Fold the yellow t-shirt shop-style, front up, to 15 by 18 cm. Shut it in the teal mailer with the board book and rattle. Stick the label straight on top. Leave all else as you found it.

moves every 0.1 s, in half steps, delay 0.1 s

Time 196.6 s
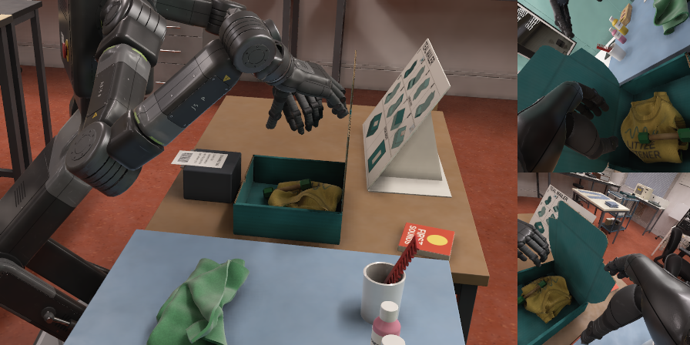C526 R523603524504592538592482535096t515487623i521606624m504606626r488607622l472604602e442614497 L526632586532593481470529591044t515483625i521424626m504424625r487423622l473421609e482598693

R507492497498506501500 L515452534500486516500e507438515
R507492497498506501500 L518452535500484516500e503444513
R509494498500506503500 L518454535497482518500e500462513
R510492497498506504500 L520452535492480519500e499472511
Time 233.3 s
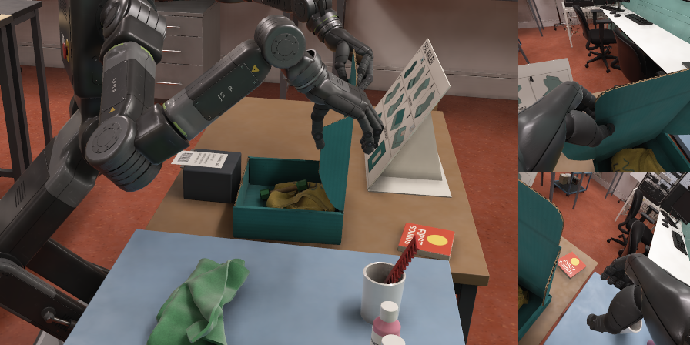C526 R540612514506599516600493504061t515509624i521585626m504584625r488585622l472586609e451611496 L553613589491580440401500515000t517462624i525449626m504450623r488450620l473452609e485575685

R520524497489466496500 Li501516493m501504498l500499500
R523524494489466496500 Ll498499500
R526528494489466496500
R529530495489468496500
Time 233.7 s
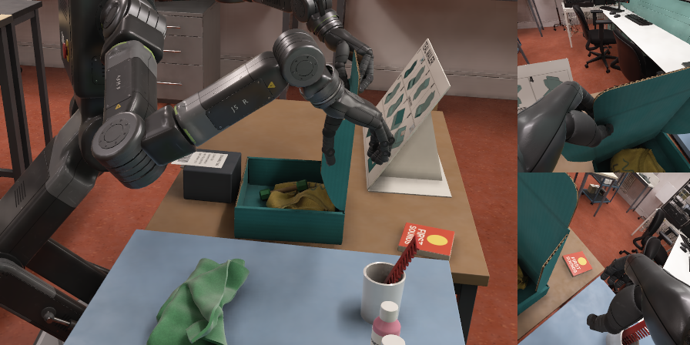C526 R545618512504599510595493529061t515509624i521585626m504584625r488585622l472586609e453609495 L553613589491580440401500515000t516462624i522449626m504449623r488450620l474451609e485575686

R530530496489468496500 Li496515494
R529528497489470496500
R527524499490474498500
R520518499493480498500e517478496
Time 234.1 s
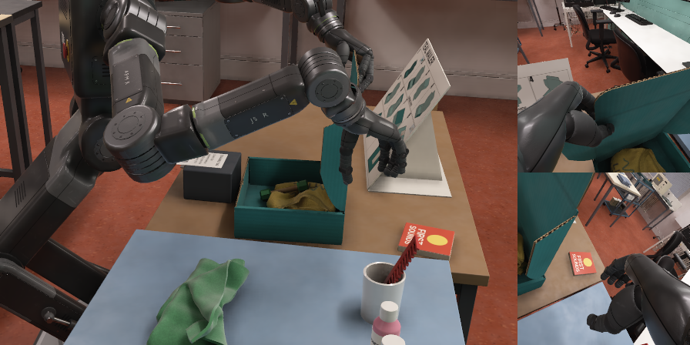C526 R551625510505600503586494551061t515509624i521585626m504584625r488585622l472586609e458606495 L553613589491580440401500515000t517462624i524450626m504449623r488450620l473451609e485575685

R513510500496486498500
hold
hold
hold
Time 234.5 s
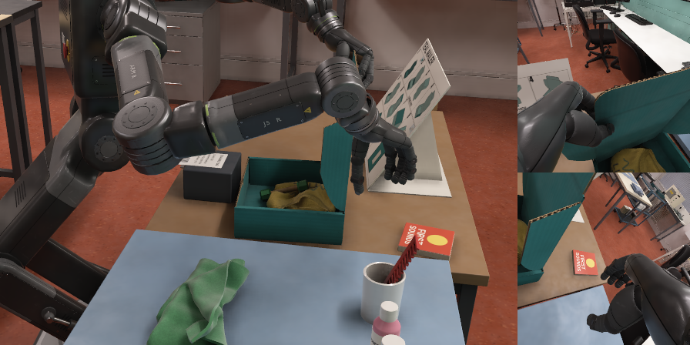C526 R555628510505600501580495560061t515509624i521585626m504584625r488585622l472586609e461602494 L553613589491580440401500515000t517462624i524450626m504449623r488450620l473451609e485575685

hold
hold
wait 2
Rt500499500i500502499 Lt500477491r501503498
Rt500488500i500514497m500508499r500503500l500501500
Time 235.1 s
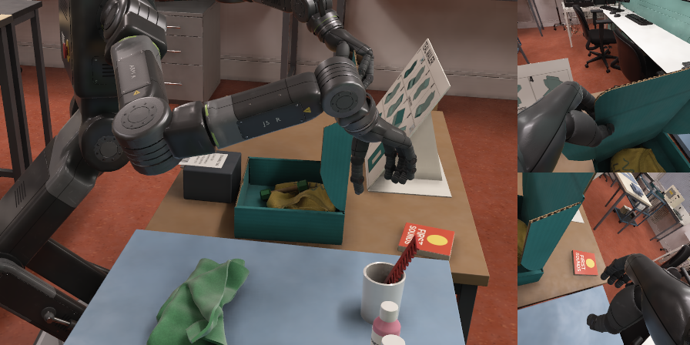C526 R555628510506600501580495560061t515509624i521585626m504584625r488585622l472586609e461603494 L553613589491580440401500515000t517462624i524450626m504449623r488450620l473451609e485575685

Rt497473496i500526493m500518497r500515498l499509497
Rt498463488i500535487m500535490r500529493l499520491
Rt501467483i500532484m500534487r500539485l498529483 Li496515493r500501499
Rt501479485l499527481
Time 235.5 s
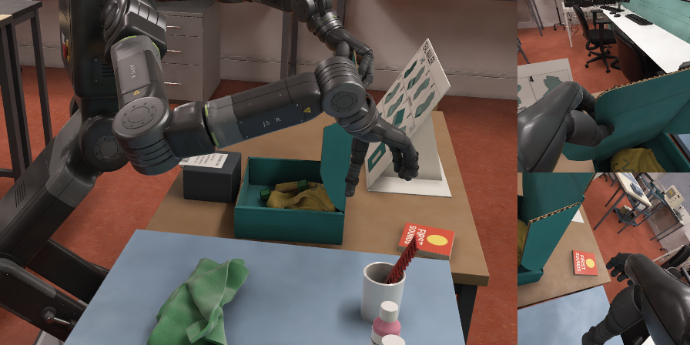C526 R555628510506600501580495560096t513479619i521615617m504609620r488606618l471600604e461603494 L553613589491580440401500515000t517462625i523450626m504450623r489451620l473451609e485575686

Rt501491491m500515491
Rt500497496i500503498r500507495l500508492
Rl499505494
hold
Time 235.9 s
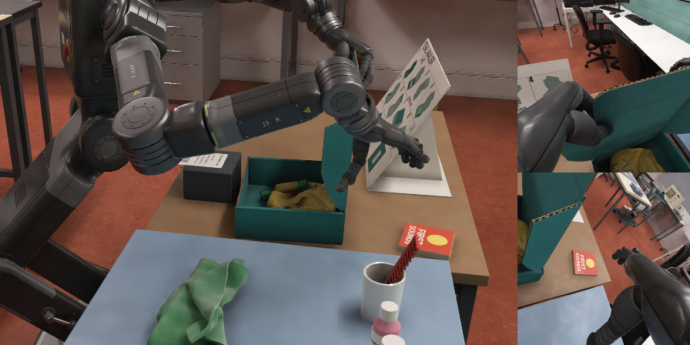C526 R555628510506600501580495560096t515464606i521629607m504630609r488629606l470622587e461603494 L553613589491580440401500515000t515462624i518449626m504449623r488450620l473451609e485575686

Re505516506
Re510530512
Re513534516
Re513532516
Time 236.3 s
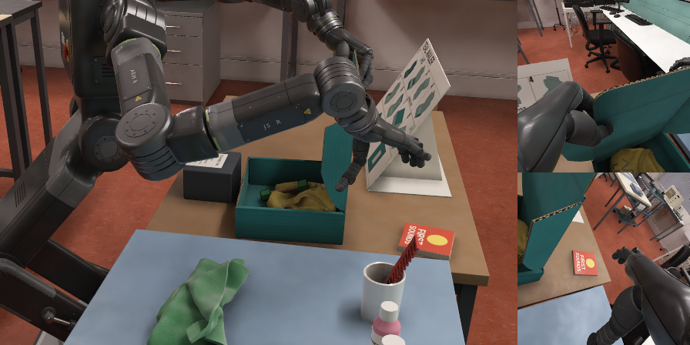C526 R555628510506600501580495560096t515464606i521630607m504631608r488630605l469625583e462606495 L553613589491580440401500515000t515462624i518449626m504449623r488450620l473451609e485575686

Rt500502502i500498502m500497502r500498502l501498503e513530516
R503502503499496498500t500507507i500492507m500492507r500492507l502493508
R511508504497494500500t500512510i500488510m500488510r500488510l502490511
R519516508496490498500i500487509m500488509r500488509l502490510
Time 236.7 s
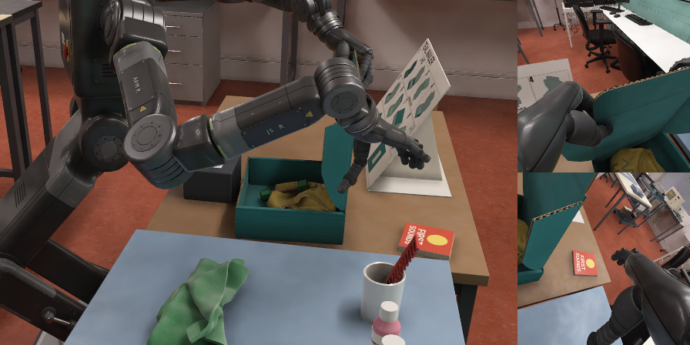C526 R555629510506600500579495561096t515468610i521625611m504626612r488626609l471621588e464611498 L553613589491580440401500515000t515462624i518449626m504449623r488450620l473451609e485575686

R527520511495486497500t500508506i500494505m500494504r500494504l501495504
R533526515495482497500t500503503i500499501m500499500r500496502l500497502
R534526516495482497500t500498499i500497501m500499500r500498501
R533528519495482497500t500495496i500498501m500498502
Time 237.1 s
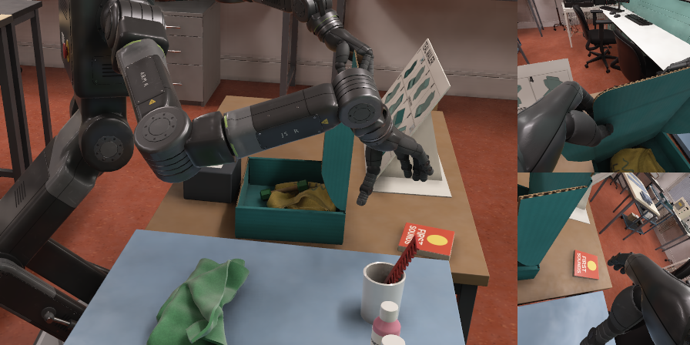C526 R563634513508600497571497571096t515477618i521617618m504618618r488616616l472611598e470607498 L553613589491580440401500515000t515462624i518449626m504449623r488450620l473451609e485575686

R532526521496482495500t500499499
R532526521496480495500t500504502
R531526519495482494500t500507503i500497501m500499500
R529524520493482495500t500501500i500499500
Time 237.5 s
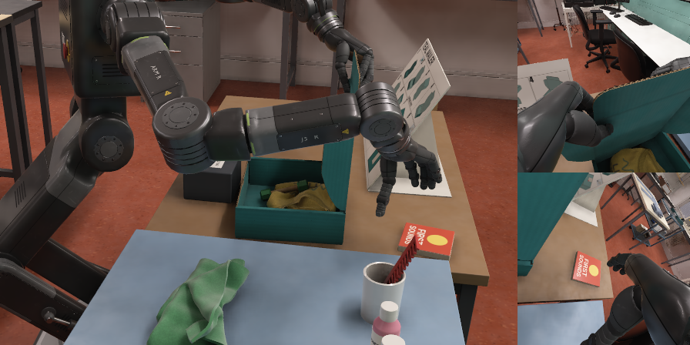C526 R569640516510599495562497579096t515477617i521615619m504616620r488616616l472610598e475604499 L553613589491580440401500515000t515462624i518449626m504449623r488450620l473451609e485575686

R529524526495482497500t500501500 Lt501478491i501516493r500501500
R528522529497484497500t501499500
R527522530497488497500t502500500
R525522531497490497500t501500500 Li496512495
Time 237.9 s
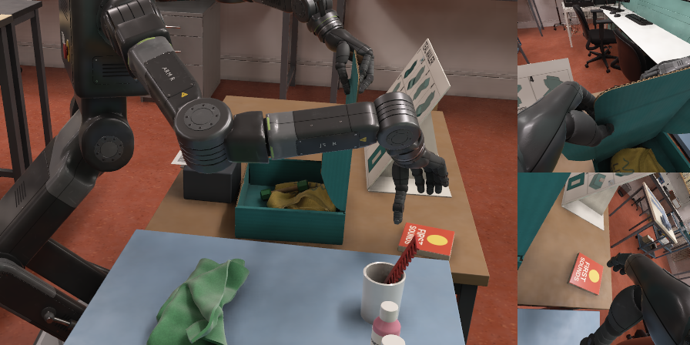C526 R576646522513599494551499586096t516479618i521614619m504615620r488616616l472610598e484607505 L553613589491580440401500515000t517462625i525450626m504449623r488450620l473451609e485575686

R526520533499490498500t499500500
R526520536499488498500t499500500
R526518538497488497500 Li499515494m500505497r500502499
R523520538497490497500 Li500516493
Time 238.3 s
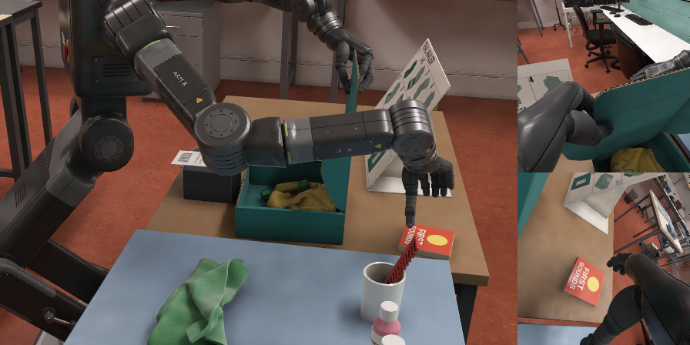C526 R581650528514599494545499590096t515479618i521614619m504615620r488616616l472610598e490610510 L553613589491580440401500515000t515461624i520448626m504449624r488449620l473450609e485575685

R522522536497490497500
R519524533499490498500 Lt499478491i496513495
R517526527499490498500
R514530524
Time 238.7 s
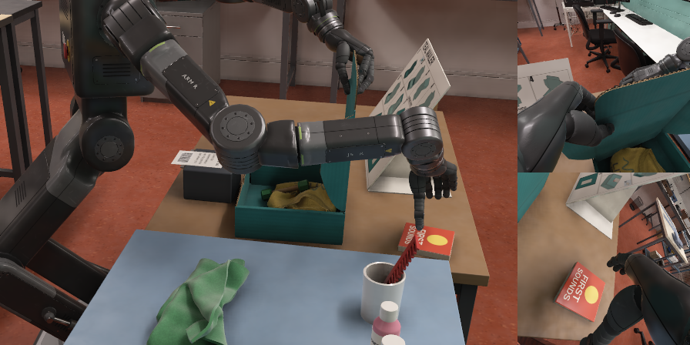C526 R586656535516598494538500593096t515479618i521614619m504615620r488616616l472610598e495613517 L553613589491580440401500515000t516462625i523449626m504449623r488450620l473450609e485575685

R509530521499496498500 Li498515494
R507528518
R504518512500498500500
R501510507
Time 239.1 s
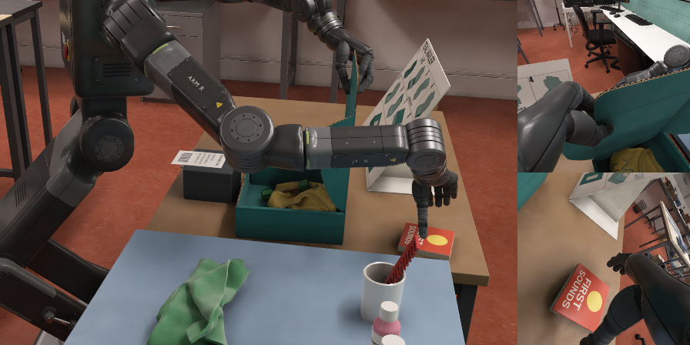C526 R589662539517598494535500594096t515479618i521614619m504615620r488616616l472610598e499615522 L553613589491580440401500515000t515462624i521449626m504449623r488450620l473450609e485575685

Rl499503497
hold
hold
R498500501t500504503i500497503m500496503r500496503l500499501
R498506501
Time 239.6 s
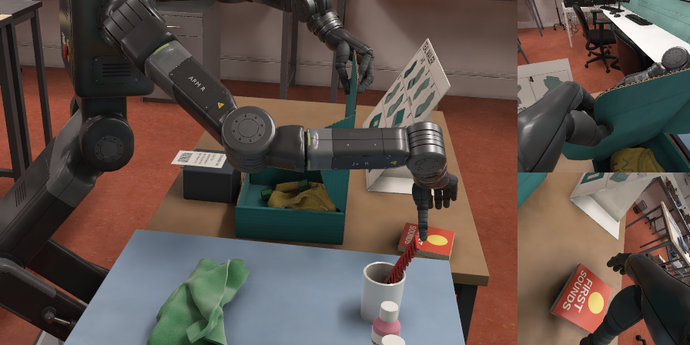C526 R589664539516598494535500594096t515479618i521614619m504615620r488616616l472610598e500615523 L553613589491580440401500515000t515462624i521449626m504449623r488450620l473450609e485575686

R497512503500498500500t500502501i501500500m500501500
R497518503501498502500t500507502i500496501m500497501
R498520504t500501500i500499500m500499500
R500520503
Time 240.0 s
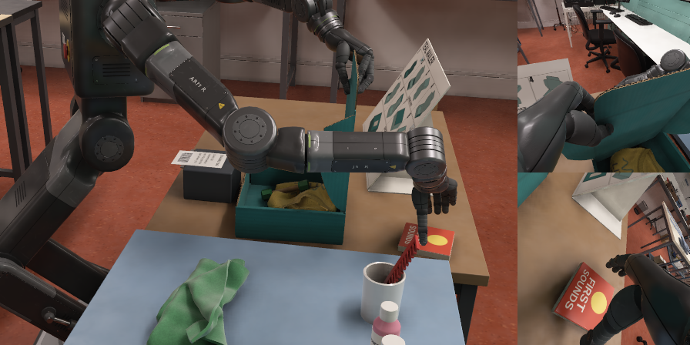C526 R589667539516599494534500594096t515483620i521612621m504613621r488612619l472609599e500616525 L553613589491580440401500515000t515462624i521449626m504449623r488450620l473450609e485575685

R498520501498500501500
R497520503
R497514503
R497510500
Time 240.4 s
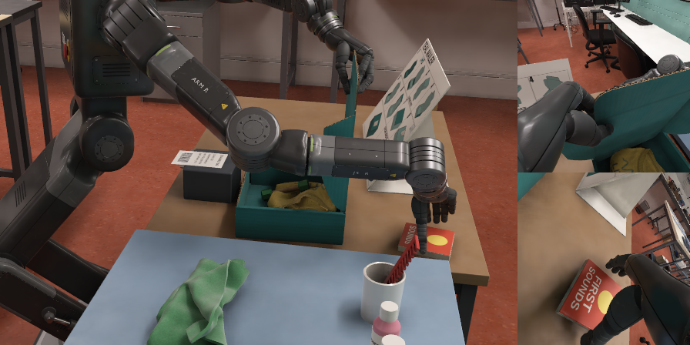C526 R590671539515599494534500594096t515483620i521611621m504611622r488612619l472609599e501617527 L553613589491580440401500515000t515462624i521449626m504449623r488450620l473450609e485575685

hold
hold
R497496503
hold
hold
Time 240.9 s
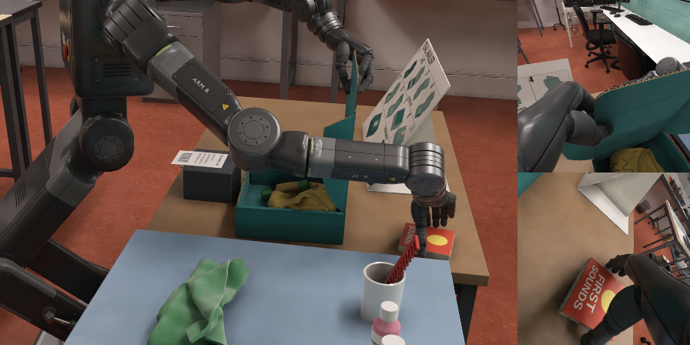C526 R590673539515599494534500594096t515483620i521611621m504611622r488612619l472609599e502617528 L553613589491580440401500515000t515462624i521449626m504449623r488450620l473450609e485575685

Rt500505503i500495503m500495503r500494503l500492505
Rt500510504i500490504m500490503r500489503l500488507
Rt500511504i500487504m500489503r500488502l500489507
Rt500511502i500488502m500489501r500489500
Rt500497499i500499500m500499500r500495500l500498501
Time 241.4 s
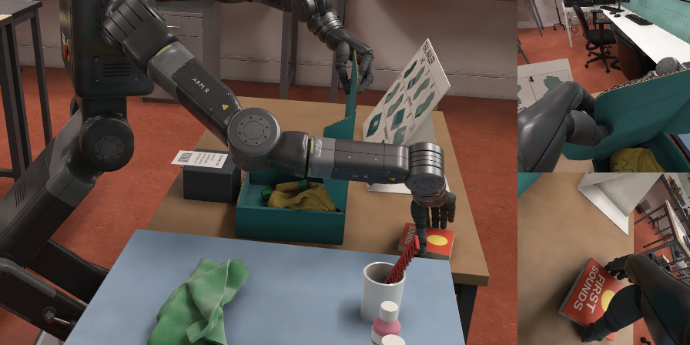C526 R590673539515599494534500594096t515490623i521603625m504603625r488602622l472599605e502618528 L553613589491580440401500515000t515462624i521449626m504449623r488450620l473450609e485575685

Rt500506501i500496501m501500500r500499500
Rt500516503i500493502m500499500r500499500 Lm501504498
Rt500523504i500489502m500495500
Rr500497501
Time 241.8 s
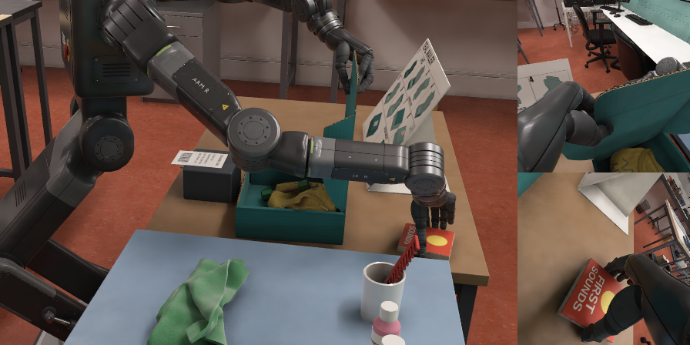C526 R590673539515599494534500594096t516490623i521601625m504601625r488600621l472596607e502618528 L553613589491580440401500515000t515462624i521449626m504449623r488450620l473450609e485575685

Rt499524504i500484501m500490500r500496501l500497501
hold
Rr500497501l500497501
Ri500486502
hold
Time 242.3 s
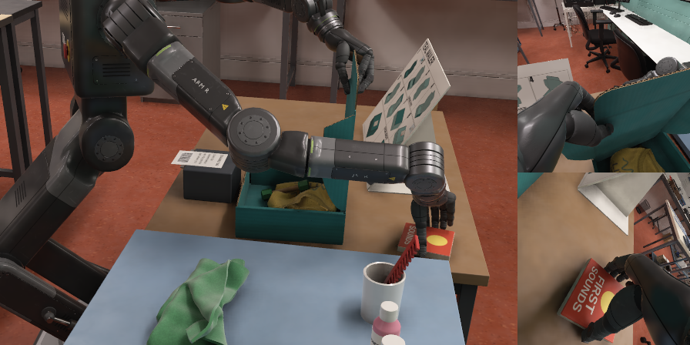C526 R590673539515599494534501594095t515489623i521599625m504600625r488599621l473590609e502617528 L553613589491580440401500515000t515462624i521449626m505449623r488450620l473450609e485575685

hold
R497494500r500499500
R497490500
R496486498
R496482498502500499500
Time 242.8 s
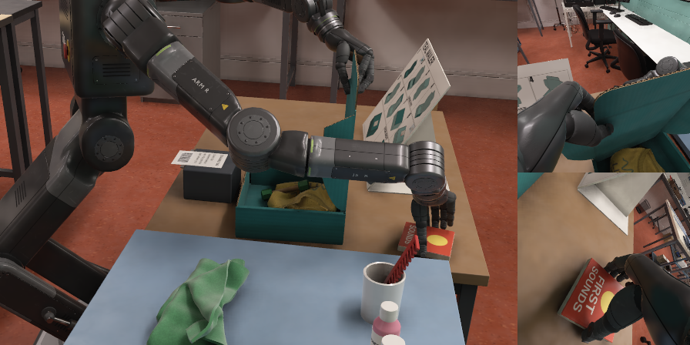C526 R590672539515599494534501594095t515489623i521599625m504600625r488600622l473589609e501617527 L553613589491580440401500515000t515462624i521449626m505449623r488450620l473450609e485575685

R496478498
R496478498
R494478499501500502500
R494480499
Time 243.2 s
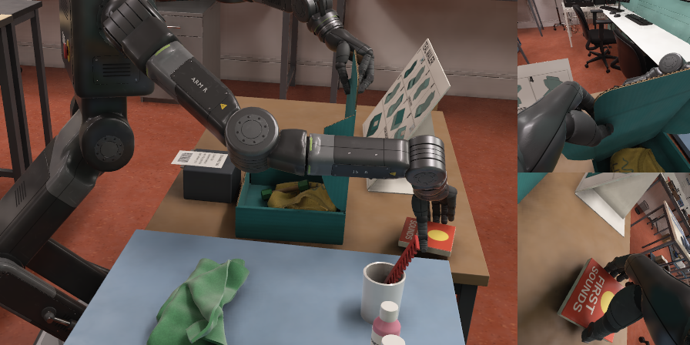C526 R589669538515599495534500594095t515489623i521599625m504600625r488600622l473589609e501617526 L553613589491580440401500515000t515462624i521449626m505449623r488450620l473450609e485575685

R496482498
R496486498
hold
Rt501525505i499487502r500498500
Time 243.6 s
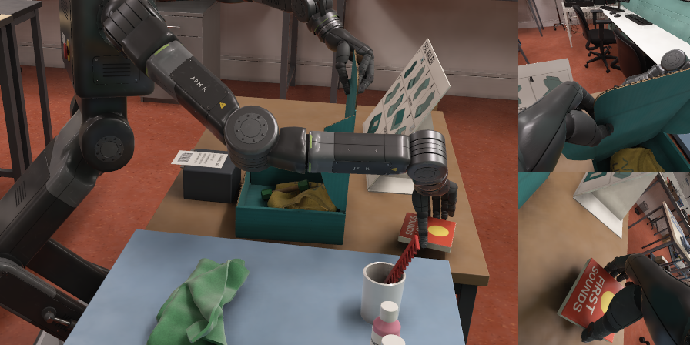C526 R589666538515599495534500594095t515489623i521599625m504600625r488600622l473589609e501616525 L553613589491580440401500515000t515462624i521449626m505449623r488450620l473450609e485575686

hold
hold
hold
R495488494500502500500
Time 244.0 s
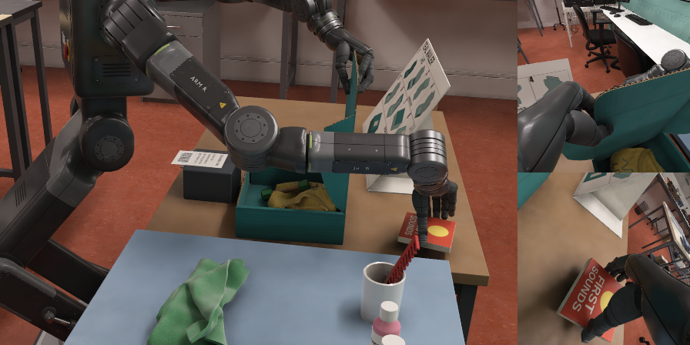C526 R589666538514599495534500594095t516489623i521600625m504600625r488599621l473590609e501616525 L553613589491580440401500515000t515462624i521449626m505449623r488450620l473450609e485575686

R489480486500506500500
R483470475499508498500
R476466470499510498500t499524504r500497501
R473462463500512500500
